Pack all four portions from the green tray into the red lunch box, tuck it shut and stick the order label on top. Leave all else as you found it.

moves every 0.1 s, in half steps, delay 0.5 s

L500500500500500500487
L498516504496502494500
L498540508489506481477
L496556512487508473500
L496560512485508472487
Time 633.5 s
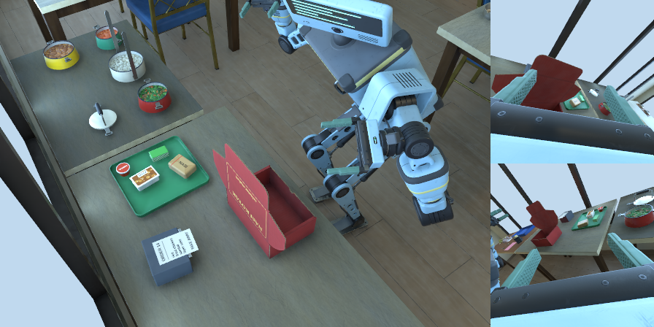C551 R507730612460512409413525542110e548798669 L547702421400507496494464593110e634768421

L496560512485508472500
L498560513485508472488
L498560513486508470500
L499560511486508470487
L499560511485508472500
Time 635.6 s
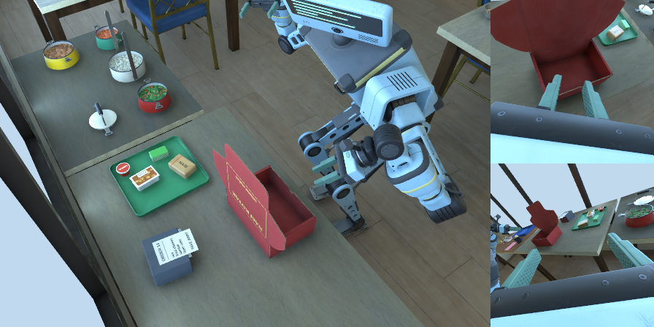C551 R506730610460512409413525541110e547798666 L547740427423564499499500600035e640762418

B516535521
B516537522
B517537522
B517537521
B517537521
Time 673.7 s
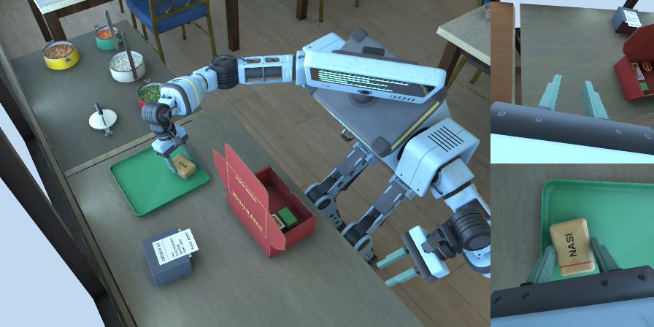C551 R443786477525595479437500423057e479743546 L579740356425564482477500597035e671763369

R499474502
R497446501
R497428501500506500500
R504426502500512500500
R510434503500522500500
R518446504500532500500
R528458507500536500500
R533464510500538500500
R541468512500538500500
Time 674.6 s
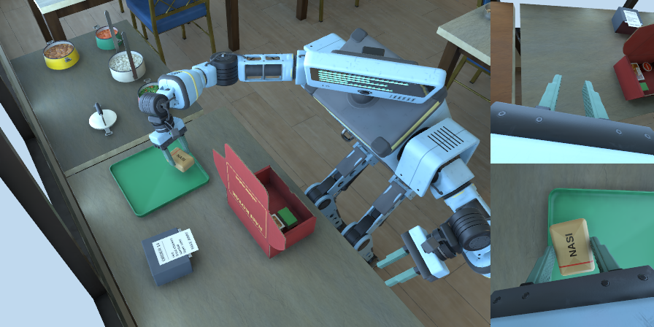C551 R443773477524595479433500425057e479737546 L579741356425564482477500597035e671763369

R547474513498538499500
R552480513500538500500
R556482513500538500500e514490552
R562486506500538500500
R566488502500538500500
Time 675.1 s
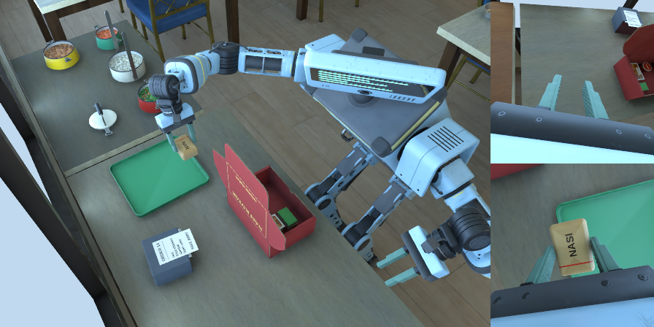C551 R451762479516595472413500451057e480734557 L579740356425564482477500597035e671763369

R568494494500538500500
R569496487498538499500
R568500480499538497500
R567500473501538498500
R566504466500538500500e492480467
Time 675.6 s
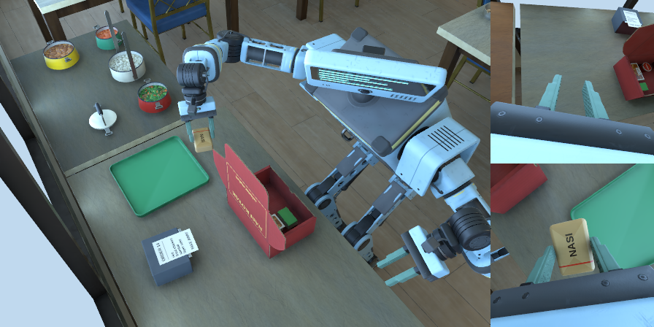C551 R467758482505595468401499484057e483732569 L579740356425564482477500597035e671763369

R564506461500536500500
R563504460500536500500
R560504456500538500500
R560506452500540500500
R557506448500538500500
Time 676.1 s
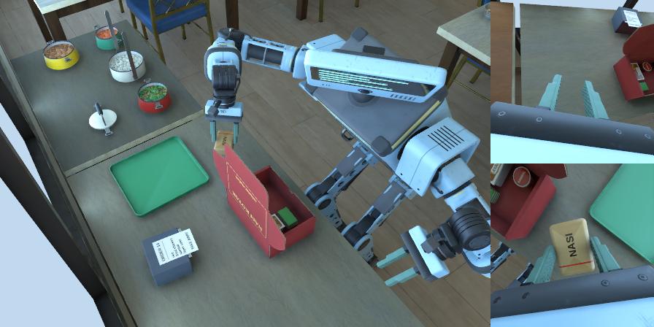C551 R485758476494595468402500519057e483730567 L579741356425564482477500597035e671763369

R555502445500538500500e501468409
R554498442498538499500
R551494438498538499500
R548494435500538500500
R545490428500538500500
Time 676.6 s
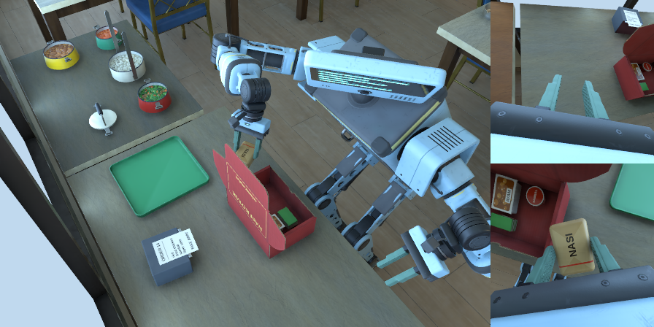C551 R501760464483595473414500551057e480725548 L579740356425564482477500597035e671763369

R539486430499536502500
R524490456499522502500
hold
hold
hold
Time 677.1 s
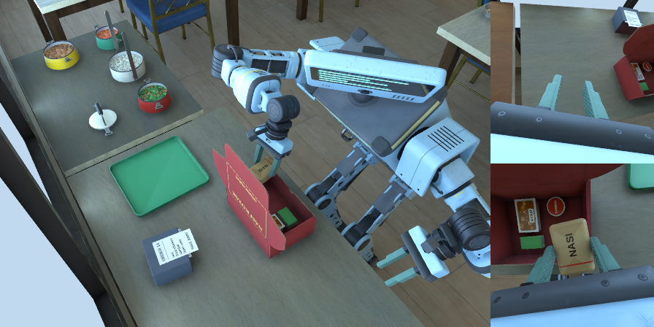C551 R515759447475595480437500578057e485717521 L579741356426564482477500597035e671763369

R500498500
hold
R498516499
R493546496e494522499
R492568494e491530500
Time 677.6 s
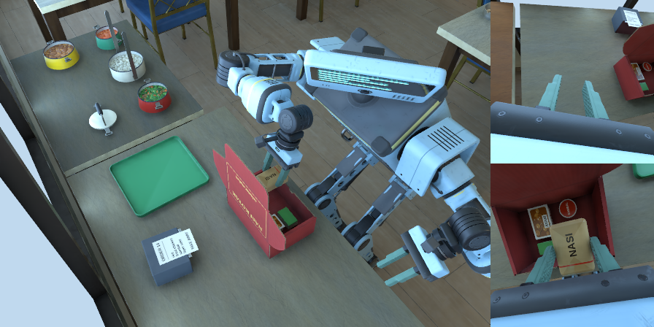C551 R518758442472594482445500584057e488715514 L579740356425564482477500597035e671763369

R492574494
R494568495
R495558497
R498548499
R500540500
